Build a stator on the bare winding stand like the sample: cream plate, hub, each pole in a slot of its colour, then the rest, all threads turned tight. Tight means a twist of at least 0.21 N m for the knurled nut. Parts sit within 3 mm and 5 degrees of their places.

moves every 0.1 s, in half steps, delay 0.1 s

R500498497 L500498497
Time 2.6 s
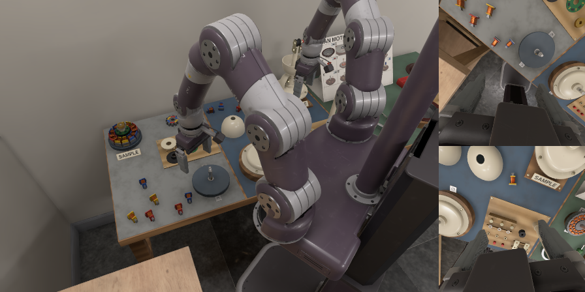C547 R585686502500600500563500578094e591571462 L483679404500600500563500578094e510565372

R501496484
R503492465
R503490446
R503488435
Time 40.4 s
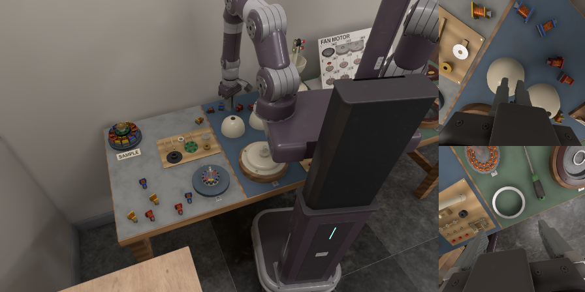C547 R672681490500600500600500508094e655560466 L512715514499600500570501571015e521591493

L527546600501502497500
L519562567502502499500
L510560532
L503542510
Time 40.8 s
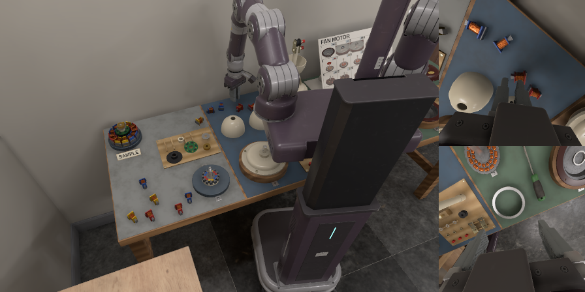C547 R672681491500600500600500508094e655560466 L518723535499600499571501570015e527604504

L502520499
hold
hold
hold
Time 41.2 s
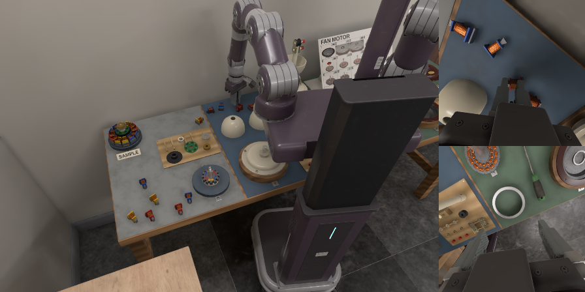C547 R672681490500600501600500508094e655560466 L519728536499600501572500570015e527609505

L511500503500490500500
L525500507500480500500
L531506507500478500500
L529514506502478499500
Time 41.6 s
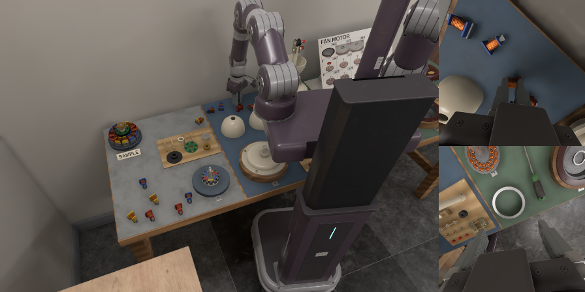C547 R672681490500600500600500508094e655560466 L521729537499600501567500575015e529609506

L518520503
L506520500
L499512498499500498500
L499506498499500498485
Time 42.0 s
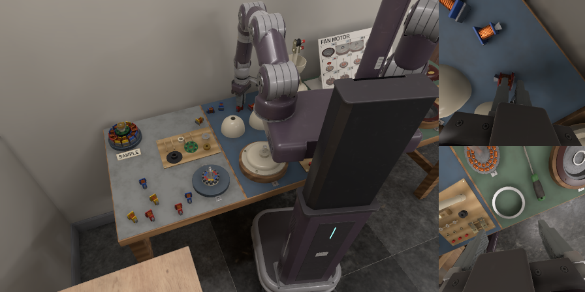C547 R672681490500600500600500508094e655560466 L525732538499600501559500581015e531613507

hold
hold
hold
L501498497
L501476497
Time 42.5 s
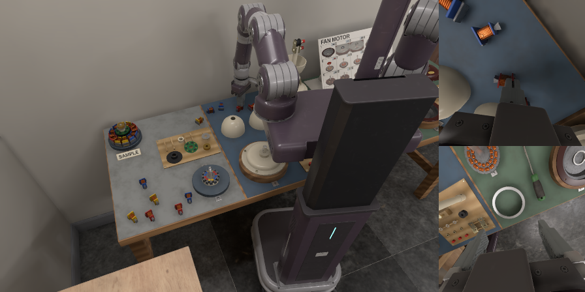C547 R672681490500600500600500508094e655560467 L525733538500600501559499581002e531613507

L499448496
L498416488
L495400472500504500500
L487420431498512501500
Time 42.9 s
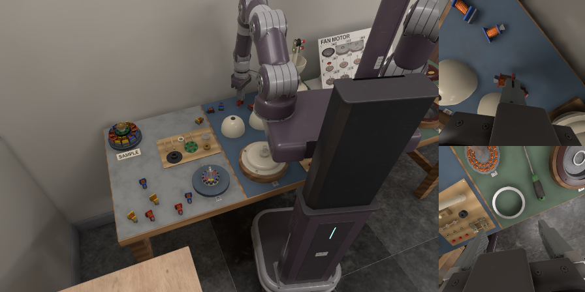C547 R672681491500600500600500508094e655560466 L525721537500600502559499581002e531604505

L478456388498518501500
L474482363498520501500
L474494357498522501500
L474500357498524501500
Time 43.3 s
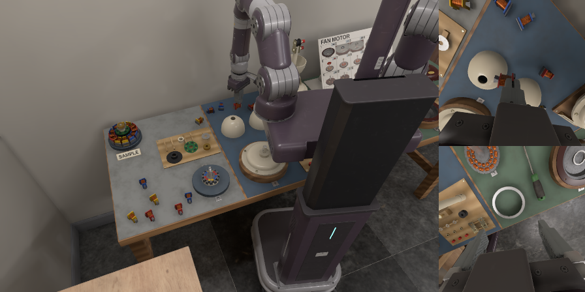C547 R672681490500600500600500508094e655560466 L520712514500600502569499573002e528589494

L474500357497522499500e450484455
Re499500498 L474498355497522499500e438490454
L474498357498524501500
L472498358499524503500
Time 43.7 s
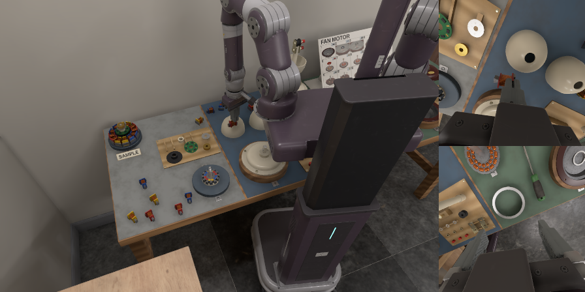C547 R672681491500600500600500508094e656560467 L515712485500600502580499560002e517585485

L474498357498522501500
L474500357496522501500
L477502358497522503500
L479506366497522503500
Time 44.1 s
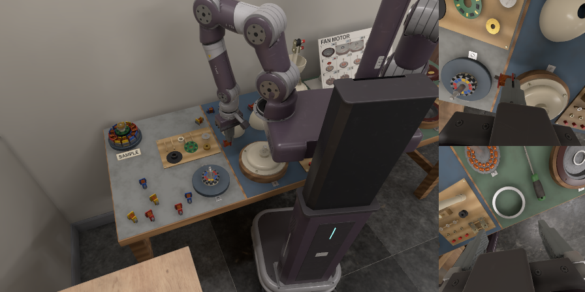C547 R672681490500600500600500508094e655560466 L509712455500600502589499546002e499586464

L481512378496520501500
L486528416496514501500
L495538458
L500526485
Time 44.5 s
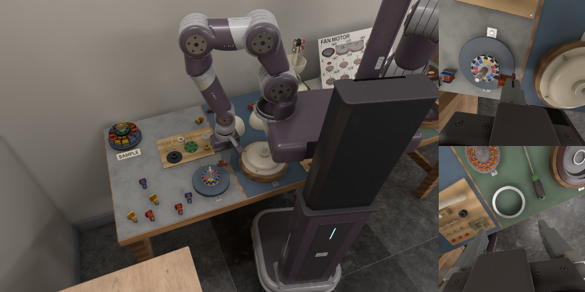C547 R672681490500600501600500508094e655560466 L505717434499600501594500535002e489590433

L499510498498502501500
hold
hold
L500512500
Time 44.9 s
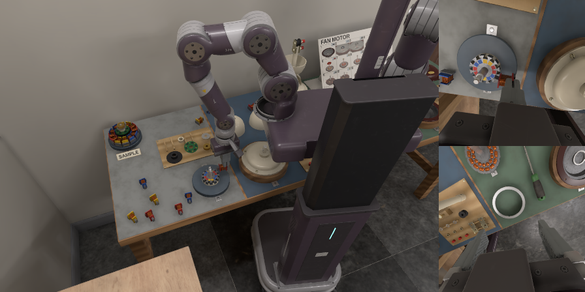C547 R672681490500600501600500508094e655560466 L505719433499600500594501534002e488595432

L500526500
L500530500
L500524500
L500514500
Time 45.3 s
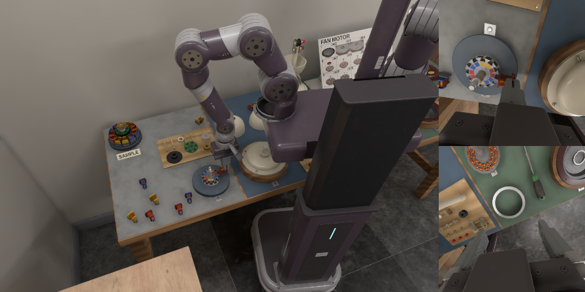C547 R672681490500600501600500508094e655560466 L505724433499600500594501534002e486599431

hold
hold
hold
L502508499
L500516500
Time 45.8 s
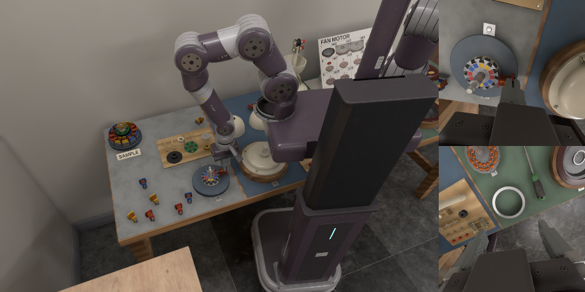C547 R672681490500600501600500508094e655560466 L505726433499600500594501534002e485602431

L500512500
L500504500500500500513
hold
hold
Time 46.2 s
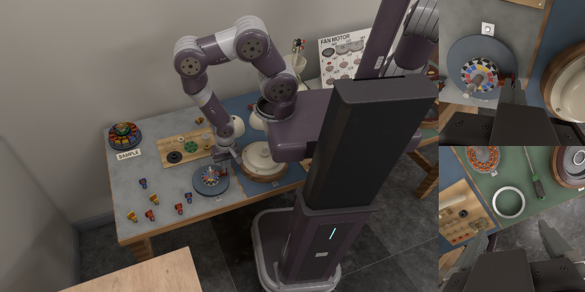C547 R672681490500600501600500508094e655560466 L505728433499600500594501534015e484604431

hold
L500496500
L500474500
L500454508
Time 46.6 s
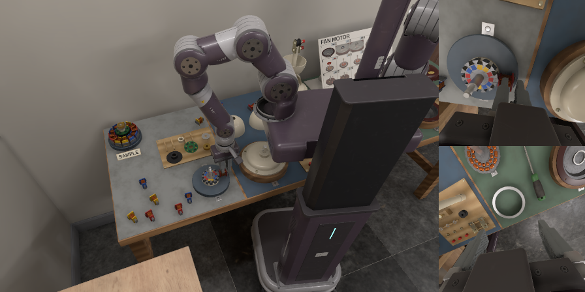C547 R672681490500600501600500508094e655560466 L505727433499600500594501534015e484604431

L495452545
L488464588
L483482620
L484494637
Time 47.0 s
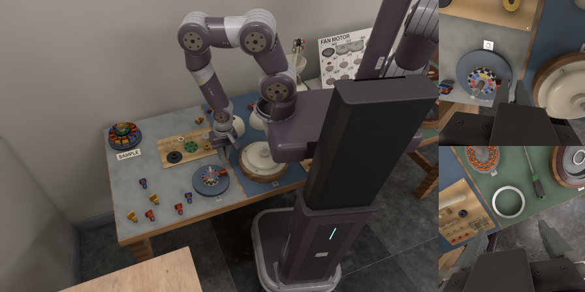C547 R672681490500600501600500508094e655560466 L503719445499600500594501535015e488594445

L484498643502498499500
L483500641
L481500640
Re499500498 L481498640e535504579
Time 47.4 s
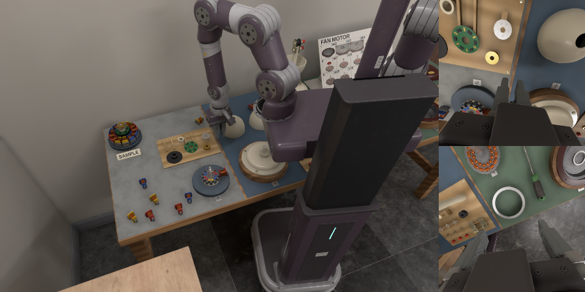C547 R672681490500600501600500508094e655560466 L499719475499600500594501535015e499592472

Re499500496 L479498643502498499500e524508578
L479500643
L479500643
L483500641
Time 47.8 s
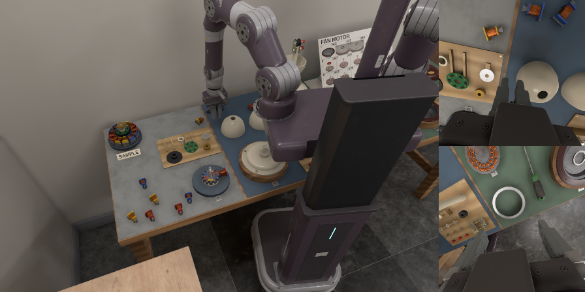C547 R672681490500600501600500508094e655560466 L495719504499600500593501536015e505593488

L483508635
L485522620
L491536578
L495542539
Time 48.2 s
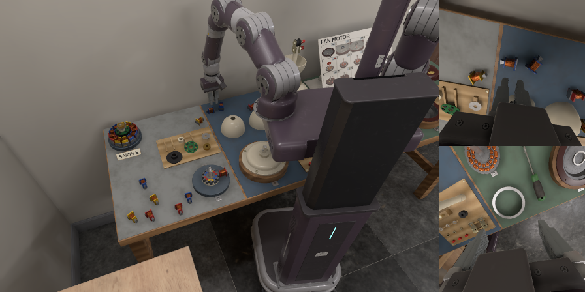C547 R672681491500600501600500508094e655560466 L492722531500600500593501536015e509603499

L499528511
L501510502
L502500499503498501500
hold
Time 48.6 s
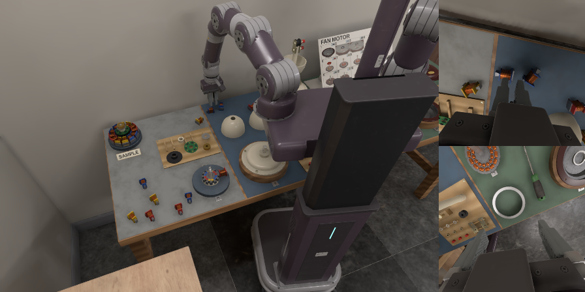C547 R672681490500600501600500508094e655560466 L492727534500600500593500536015e509610501

hold
L497512499500498500500
L496526499500496500500
L496530499
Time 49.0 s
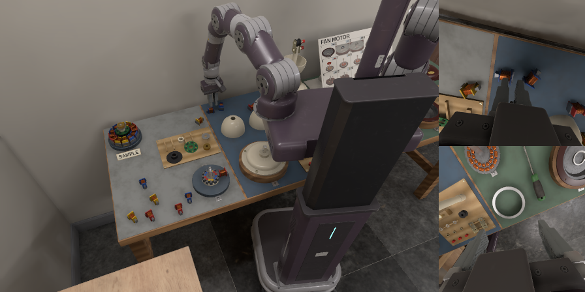C547 R672681490500600500600500508094e655560466 L491729534499600501592500538015e509611501

L497524499
L499514498
L500506500500500500485
hold
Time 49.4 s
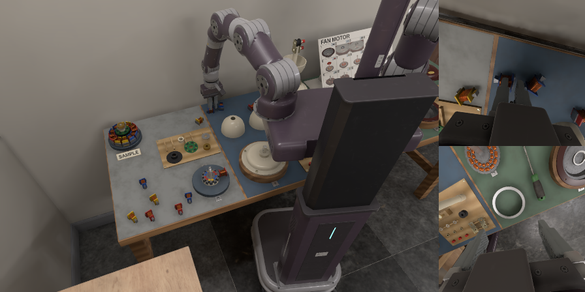C547 R672681490500600501600500508094e655560466 L491733534499600501592500539014e508616502

L501504497
hold
L501500497
L501482497
L501456496
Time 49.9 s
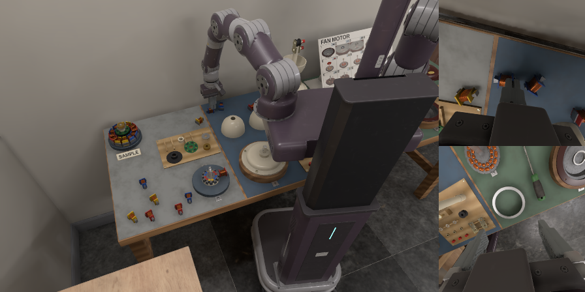C547 R672681490500600500600500508094e655560466 L491733534499600501592500539002e508616502

L500422494
L505404482500502500500
L508418445500508500500
L513444406499514498500
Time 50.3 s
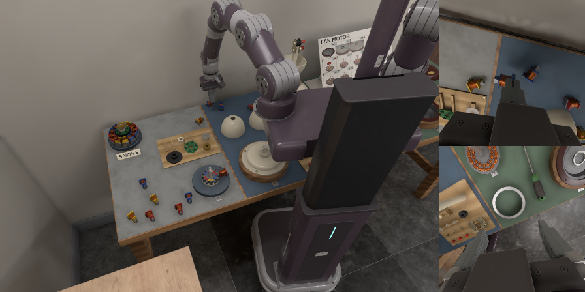C547 R672681491500600500600500508094e655560466 L491719533499600501592500538002e509603499

L518472381497516499500
L518490371497518499500
L519498366497520499500
L519498366498520501500
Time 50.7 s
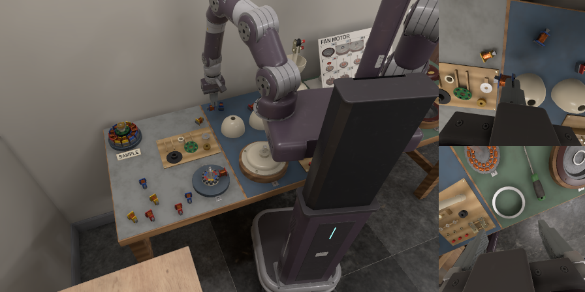C547 R672681490500600500600500508094e655560466 L494712510499600501596500528002e508590489

L521498366498520501500
L520500370497520499500
Re499500498 L520500370497520499500e470494430
L518498369498520501500
